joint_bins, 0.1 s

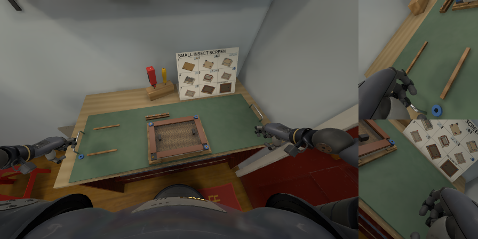R joints 80 105 -106 131 65 -33 14, 357 -377 951, 0 0 -100, 93 35 0, 17, tips 17 24 107, 17 70 108, 6 43 74, -10 40 66, -21 39 60. L joints 14 112 -69 111 17 11 65, 317 511 908, 0 0 -100, -95 31 1, 22, tips 17 -21 106, 17 -72 108, 7 -44 74, -10 -40 66, -21 -39 60. Torso joints 755. Base. Head 0 55. Camera 122 0 1456, 57 0 -82, 0 -100 0

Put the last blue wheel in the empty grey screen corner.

125 135 131 127 136 129 120 46 128 128 128 128 128 128 128 128 128 128 128 128 128 128 128 118 126 137 121 119 141 127 57 128 128 128 128 128 128 128 128 128 128 128 128 128 128 128 128 128 128 128 128 128
